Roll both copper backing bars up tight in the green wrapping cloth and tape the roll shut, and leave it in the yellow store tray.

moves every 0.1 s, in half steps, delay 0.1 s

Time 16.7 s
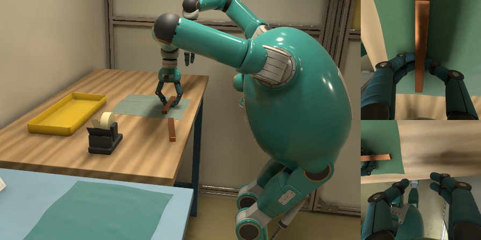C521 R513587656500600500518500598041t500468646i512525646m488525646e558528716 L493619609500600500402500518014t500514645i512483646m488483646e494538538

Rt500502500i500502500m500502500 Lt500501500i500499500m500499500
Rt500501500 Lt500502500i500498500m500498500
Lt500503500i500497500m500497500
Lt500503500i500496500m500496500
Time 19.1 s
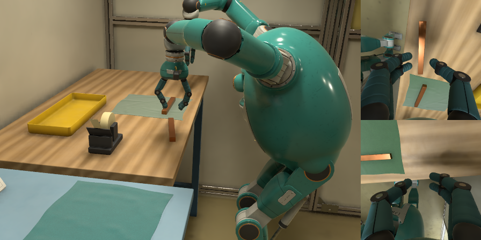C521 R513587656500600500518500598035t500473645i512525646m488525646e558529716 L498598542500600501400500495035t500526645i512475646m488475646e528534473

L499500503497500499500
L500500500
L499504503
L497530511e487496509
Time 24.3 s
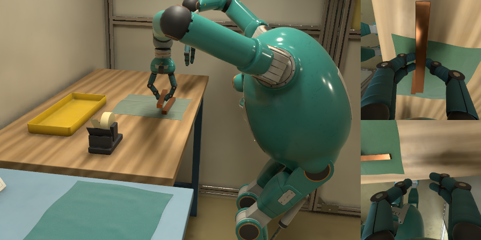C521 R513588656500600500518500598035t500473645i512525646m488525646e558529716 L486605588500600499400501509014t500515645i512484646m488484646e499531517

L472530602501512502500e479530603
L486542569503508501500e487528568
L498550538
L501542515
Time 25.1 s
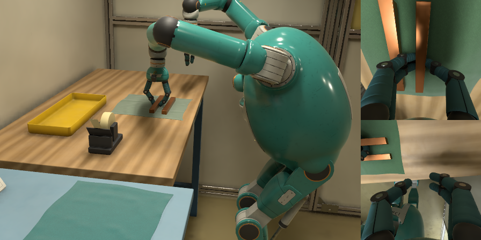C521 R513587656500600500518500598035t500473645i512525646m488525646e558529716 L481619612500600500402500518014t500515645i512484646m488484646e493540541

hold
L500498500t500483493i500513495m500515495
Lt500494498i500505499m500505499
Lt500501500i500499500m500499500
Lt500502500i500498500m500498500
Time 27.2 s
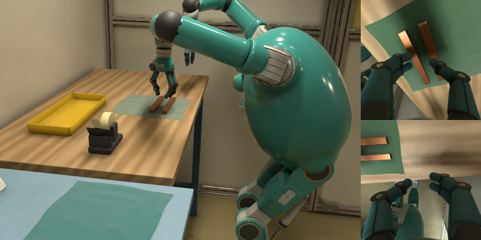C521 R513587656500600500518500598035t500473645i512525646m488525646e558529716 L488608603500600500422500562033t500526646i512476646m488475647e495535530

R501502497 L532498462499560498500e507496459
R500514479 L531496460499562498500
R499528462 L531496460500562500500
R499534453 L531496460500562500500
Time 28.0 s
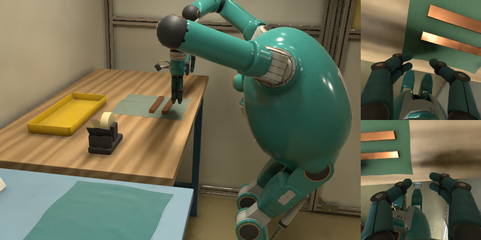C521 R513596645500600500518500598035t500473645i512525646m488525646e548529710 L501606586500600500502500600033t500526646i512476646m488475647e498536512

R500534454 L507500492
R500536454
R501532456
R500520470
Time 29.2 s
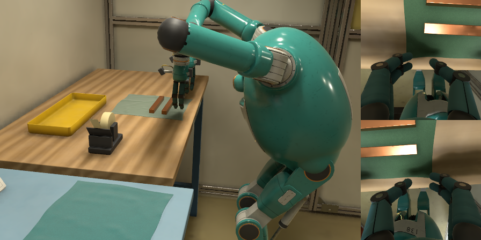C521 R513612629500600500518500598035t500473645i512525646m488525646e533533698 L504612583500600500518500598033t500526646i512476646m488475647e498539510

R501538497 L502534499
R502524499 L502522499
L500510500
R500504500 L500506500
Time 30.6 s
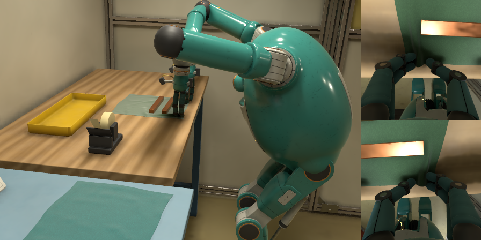C521 R512621626500600500518500598019t500482645i512517646m488518646e528537695 L504620585500600500518500598018t500517645i512482646m488482646e495543513

R499504494t500505500i500496500m500496500 L501502506t500496500m500503500
R499504494t500505500i500496500m500496500 L500502504t500496500i500504500m500503500
R500504496t500505500i500496500m500496500 L501504506t500495500i500505500m500504501
R500504496t500504500i500496500 L501504506i500505500
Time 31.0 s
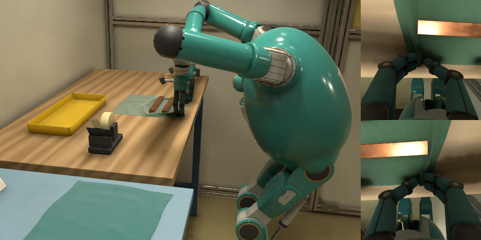C521 R512621625500600500518500598010t500487645i512513646m488513646e527537694 L505620586500600500518500598011t500514645i512486646m488485646e495543514

R499504494t500505500i500496500m500496500 L501504506t500496500i500505500m500504500
R499504494i500496500 L501504506t500496500i500505500m500505500
R499504494t500504500i500496500m500496500 L501504506t500496500i500505500
Rt500504500i500495500 Lt500496500i500505500m500504500
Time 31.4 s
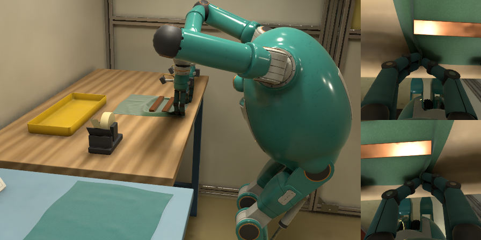C521 R512621624499600500518500598001t500491645i512510646m488510646e527537693 L505620587500600500518500598001t500508645i512491647m488489646e495543515

Rt500504500m500496500 Lt500496500i500505500m500505500
Rt500505500i500499500 Lt500495500i500501500m500505500
Rt500505500i500501500m500496501 Lt500499500m500506500
Rt500500499m500496501 Lt500500499i500500499m500507499
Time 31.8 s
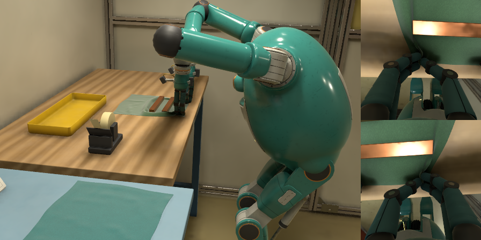C521 R512621623499600500518500598000t500494646i512509647m488506646e526537692 L505620588499600500518500598000t500507646i512492647m488492647e495543516

Rt500499499m500495500 Lt500498499i500503499m500502499
Rt500503499i500497499m500499499 Lt500491496i500507497m500505497
Rt500509497i500493498m500496498 L500504500t500486494i500511496m500509496
R489488504t500515494i500490496m500493496 L488488500t500482491i500514494m500512494
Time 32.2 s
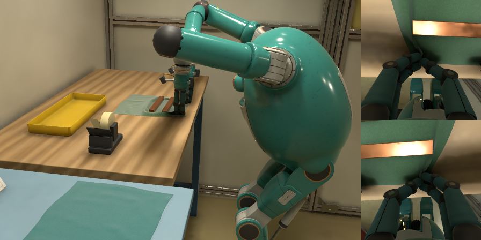C521 R512621623499600500518500598000t500494646i512509647m488503646e526537692 L505620588500600500518500598000t500507646i512492647m488493647e495543516

R474466510501500497500t500517492i500488495m500490495 L473464501
R458454514498500492500 L455454502498500492500t500484492
R448460517497500481500 L444460501497500481500
R440476519495500475500e491510491 L436478503495500475500e494504515
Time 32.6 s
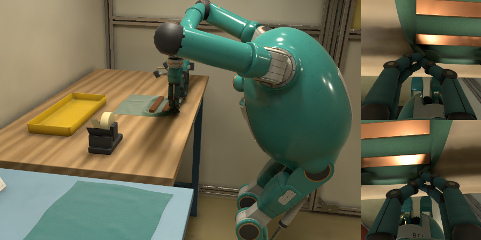C521 R506614625504600499518500598000t500498645i512508647m488502646e528536693 L498613588504600499518500598000t500505645i512494647m488493647e495541515

R434494518497500474500 L434494504495500475500
R434504518497500474500 L434504504494500476500
R437510518497498474500i500488494 L434510504494500476500
R443512517 L440512503
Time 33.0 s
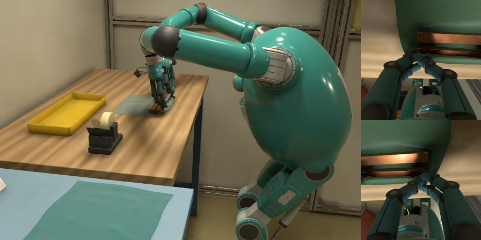C521 R492612628523597495518500598000t500497645i512508647m488501645e524540690 L485611590523597496518499598000t500505646i512494646m488494647e493544520

R455514513502500499500 L453514501498500501500
R464512509503500510500i500488495 L462514502500502512500
R468514508503500514500 L467516502500502513500
R479514507502500512500 L476512502501500511500
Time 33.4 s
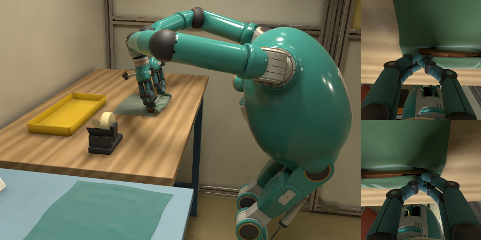C521 R482615631522597496518500598000t500498645i512508647m488501645e520545686 L475614591522597496518500598000t500505646i512494646m488494647e492548526

R489508506
Rm500492496
hold
hold
R500502500502500504500t500509494i500492496m500496497 L499504498498500505500t500490494i500507496m500508496
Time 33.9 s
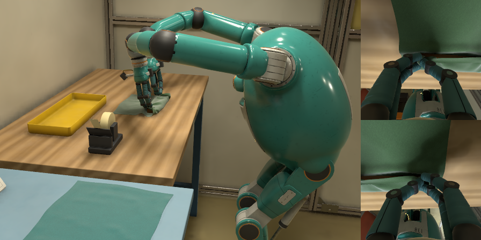C521 R481616631520598496518501598000t500497645i512508647m488501645e521545686 L473614592520598497518499598000t500505646i512494646m488494647e492549525

R501504497502500508500t500494498i500504498m500509500 L500504500500500509500t500504498i500495499m500495499
R501504497503500510500t500480500i500514500m500516501 L501504502501500511500t500518500i500484500m500484500
R500502496504500511500i500517501m500522502 L502504504501500511500t500521500i500481500m500481500
R494502494501500511500t500480502i500515501m500519502 L498504505501500511500t500519501i500484501m500483501
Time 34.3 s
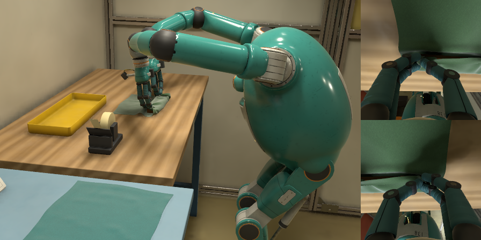C521 R481616631516599497518500598000t500492644i512511645m488507645e521544687 L473615592515599497518500598003t500510644i512490646m488490646e492548524

R489504497502500508500t500490501i500508500 L492504507t500509500m500491500
R485504497i500503500 L487504509500500504500t500502500i500497500m500497500
R481502499 L481502508i500499500
R472494506499500507500e499492494 L470494503502500508500
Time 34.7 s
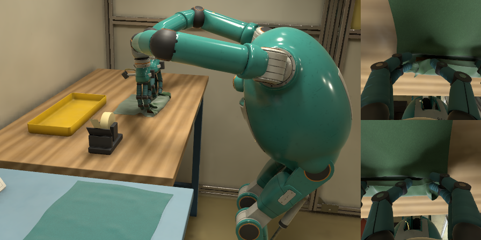C521 R478617630510599499518499598035t500474646i512525647m488525647e520544685 L471616593510600498518500598035t500527645i512475646m488474646e492548526

R460482519502500517500 L457482496504500516500
R441472530502500517500 L436474496502500517500
R422474536502500508500 L415472499
R408476541 L401476502499500503500
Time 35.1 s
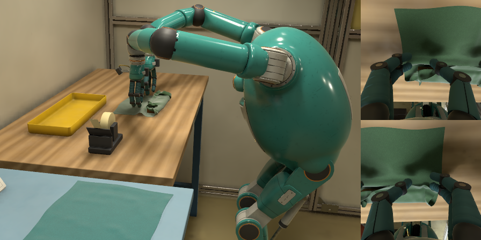C521 R470614634502600500518500598035t500473646i512526647m488526647e521542686 L462612593501600500518500598035t500527645i512475646m488474646e492546526

R406478540501500502500 L395478505
R434484529 L427484504
R473494513 L471492502
hold
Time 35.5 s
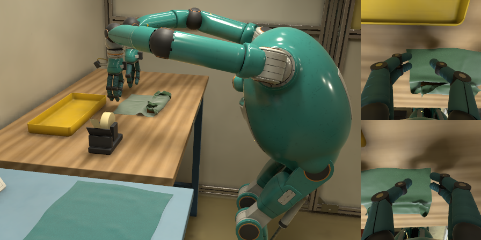C521 R451609642501600500518500598035t500473646i512526647m488526647e517545677 L442608594501600500518500598035t500527645i512475646m488474646e491549538

hold
hold
R500500500 L498500501
hold
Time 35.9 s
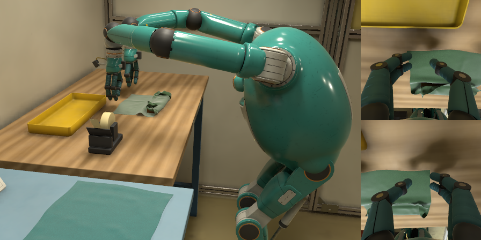C521 R451609642500600500518500598035t500473646i512526647m488526647e517545677 L442607594500600500518500598035t500527645i512475646m488474646e491548538

R501518493 L504520500
R503544485 L512546498e498512488
R504556486 L510556497
R502548492 L504546498
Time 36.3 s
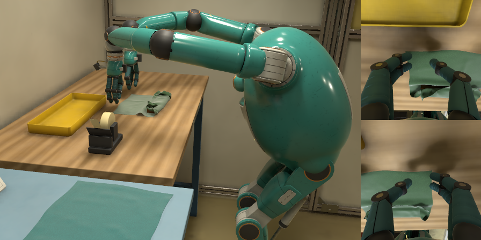C521 R452613641500600501518499598035t500473646i512526647m488526647e516547677 L443612594500600500518500598035t500527645i512475646m488474646e491550537

R501536497 L503534501
R502524499 L502524499
R500512500 L500512500
hold
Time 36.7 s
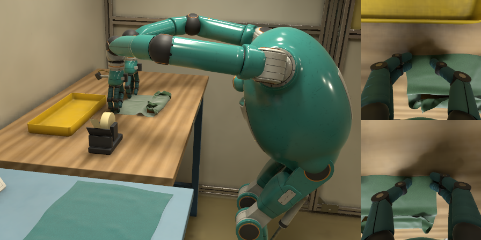C521 R452621640500600501518499598035t500473646i512526647m488526647e515551677 L444620594500600500518500598035t500526645i512475646m488474646e490553536

R500508500 L500508500
hold
Rt500502500i500498500m500498500 Li500501500m500501500
R499506498t500505500i500495500m500495500 L500506500t500496500i500504500m500504500
R498504496 L500504504
R499504494t500505500i500495500m500495500 L501504506i500504500m500504500
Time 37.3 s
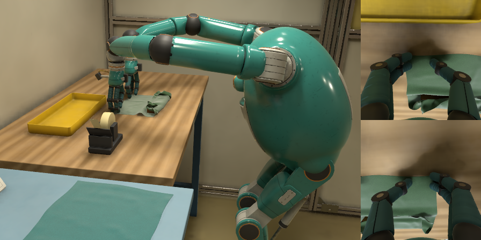C521 R452621639500600501518499598033t500475646i512524647m488525647e515551677 L444620594500600500518500598034t500526645i512475646m488475646e490553536

R500504496t500506500i500495500m500495500 L501504506t500496500i500504500m500504500
R500504496i500495500m500495500 L501504506t500496500i500504500m500504500
R497504495t500506500i500495500m500495500 L501502506i500504501m500504501
R497504495t500506500i500495500m500495500 L501502506t500496501i500504501m500504501
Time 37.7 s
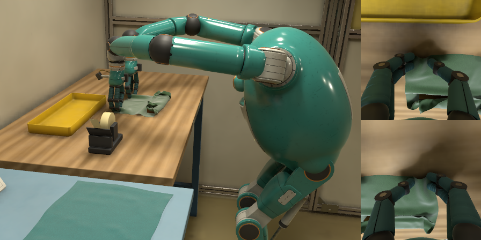C521 R452621638500600500518500598021t500481646i512518647m488518647e515551676 L444620595500600500518500598023t500521645i512481646m488480646e490553537

R498504496t500506500i500495500m500495500 L501504506i500504500m500504500
R500504496t500505500i500495500m500495500 L500504509t500496500i500505500m500505500
R500504496t500506500i500495500m500495500 L500504509t500495500i500505500m500505500
R498504496t500506500i500495500m500495500 L502504508t500495500i500505500m500505500
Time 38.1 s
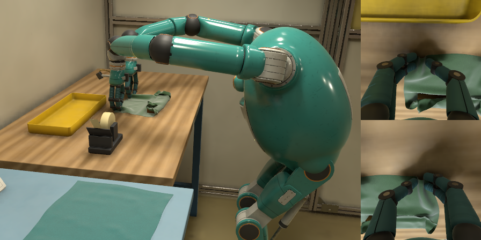C521 R451621637500600500518500598010t500486646i512513647m488513647e515551675 L445619596500600500518500598015t500517645i512485647m488484647e490553538

R498504496t500505500i500495500m500495500 L501504506t500496500i500505500m500505500
R498504496t500506500i500495500m500495500 L501504506t500495500i500505500m500505500
R498504496t500506500i500495500m500495500 L501504506t500496500i500505500m500505500
R498504496t500506500i500495500m500495500 L501504506t500496500i500505500m500505500
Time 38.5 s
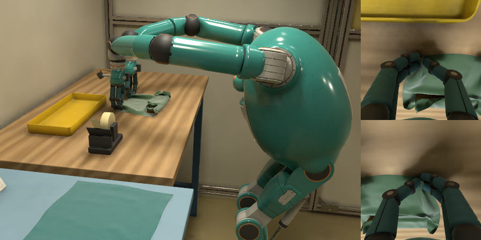C521 R451621636500600500518500598000t500492646i512507647m488508647e514551674 L445620598500600500518500598004t500511645i512490647m488490647e490553539

Rt500501499i500494499m500494499 L499504503t500496500i500505500m500505500
Rm500493499 Lt500496500i500505500m500505500
Rt500508496i500494497m500494497 Lt500495500i500505500m500505500
Rt500514494i500491496m500491496 Lt500499500i500503500m500503500
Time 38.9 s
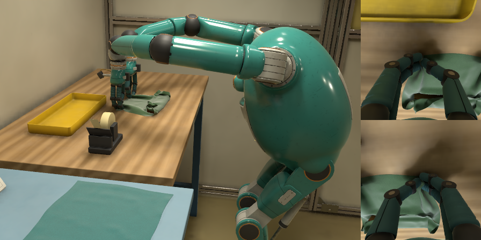C521 R451621635500600500518500598000t500492646i512504647m488505648e514551673 L445619599500600500518500598000t500508646i512495647m488495647e490553540

Rt500520491i500488494m500488494 Lt500493497i500506497m500506497
Lt500487494i500511495m500510495
Lt500482491i500514493m500514493
R512486500m500487494 L511486496m500513494
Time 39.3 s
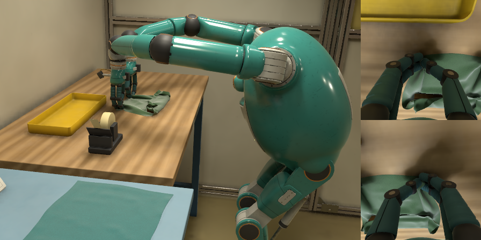C521 R451621635500600500518500598000t500494646i512505647m488505647e514551673 L445619599500600500518500598000t500507646i512496647m488496647e490554540

R531458499 L527458492
R546434497e521448534 L543432490
R557430496e525442534 L552428487
R563436495 L559436483500500500500
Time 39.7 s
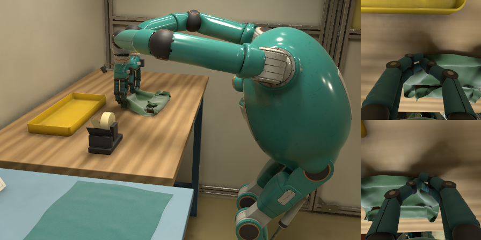C521 R457613634500600500518500598000t500494646i512505647m488505647e517545678 L450612597500600500518500598000t500507646i512496647m488496647e491548535

R568442495500500500500 L567444481500500500500
R577454494501500506500 L575456479501500506500
R586468494503502514500 L584468479501500515500e525456441
R589486492503502519500e543464545 L588488477503500519500
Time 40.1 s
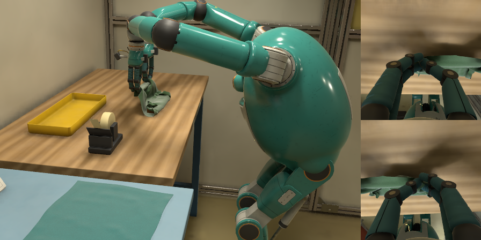C521 R471601632497600500518500598000t500494646i512504647m488505647e524535686 L464599594497600501518500598000t500507646i512497647m488496647e494539524

R589506492504500520500e539468538 L588508477503498519500
R579522494504500516500i500488494 L578522480501498515500
R570538494503500510500 L568536483500500509500
R557546496 L556546485
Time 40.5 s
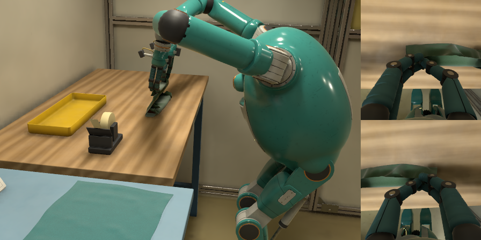C521 R489601630483598503518500598000t500493647i512504647m488505647e532528694 L482599590482598504518499598000t500508646i512497647m488497647e498533514

R548550496 L548550487
R538548498502502495500 L537548489497500495500
R530544500500502488500 L528542489497500490500
R522540502499500485500 L520540491495500487500
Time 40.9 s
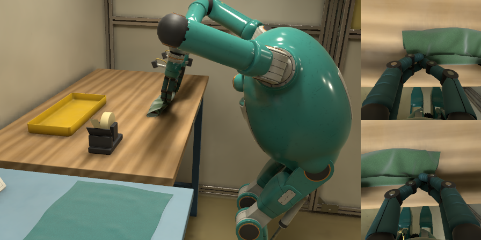C521 R500611628482598503518500598000t500493647i512504647m488505647e530532695 L493610588482598504518499598000t500508646i512497647m488497647e497537513

R517538502498500483500e491520500 L517540493496500484500
R511536503499500482500e490518499 L511536494494498481500
R506532503499500478500e487520493 L506530494495498478500
R504522503499500482500e490520499 L502522495496500484500
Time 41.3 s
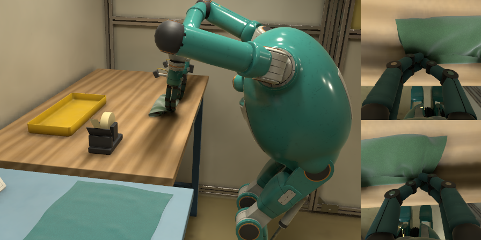C521 R503618627492600501518501598000t500493647i512504647m488505647e529535694 L496616588492600502518499598000t500508646i512497647m488497647e496541514

Re496510502
R501506506 L500506496498500496500
hold
R500504504
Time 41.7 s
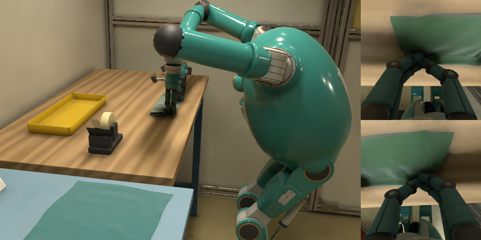C521 R504620627499600499518501598000t500493647i512504647m488505647e528537694 L497619587500600501518499598000t500508646i512497647m488497647e495543514

hold
Rt500514492i500492495m500492495 Lt500487493i500508495m500508495
R501504506t500499497i500506499m500506499 L499502494t500502498i500494499m500494499
Rt500483499i500518500m500518500 Lt500517499i500479500m500480500
R499502507t500480499i500519500m500523500 L499502494t500520499i500480500m500480500
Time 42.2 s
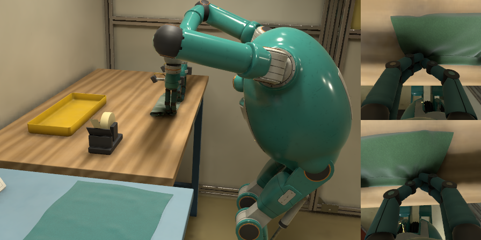C521 R504620628500600500518500598002t500489645i512508646m488509646e528537694 L497619587500600500518500598003t500513645i512493646m488492646e495543514

R500500504t500478500i500521501m500520501 L498500496t500520500i500479501m500479501
R499500503t500489500i500513500m500511500 Lt500510500m500488500
R499500503i500507500 L499500498t500503500
L499498498m500498500
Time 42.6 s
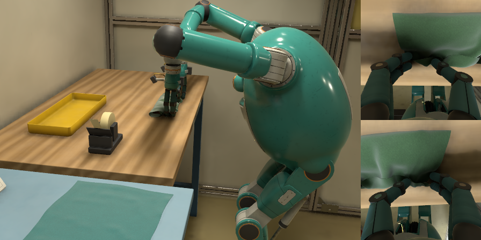C521 R504620628500600500518500598040t500470645i512527647m488527646e528537695 L496619586500600500518500598040t500530645i512474647m488473647e495543513

R498496501t500501500 L497496499i500499500
R496490500 L494490501
R490484499 L491484505
R484480495 L487480509
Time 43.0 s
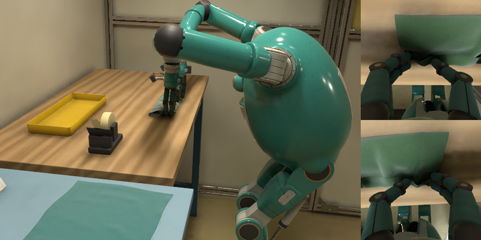C521 R503619629500600500518500598040t500471645i512528646m488528646e528537695 L496617586500600500518500598040t500530645i512472647m488472647e496543513

R477486492 L481488515
R473500488 L477502520
R476514490 L482514517
R488524495 L491524509
